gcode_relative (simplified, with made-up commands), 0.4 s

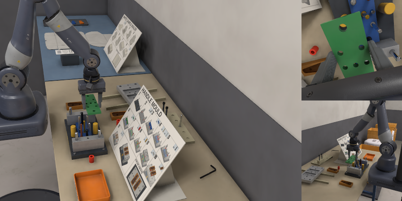R 368 -43 141, 0 -1 -100, -100 -3 0, 58. Base. Camera 159 -1294 899, 32 81 -49, 94 -32 7

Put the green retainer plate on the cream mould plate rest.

G91 G1 X51.2 Y80.6 Z-1.0 A0.0 B-0.2 C2.2 S47.8
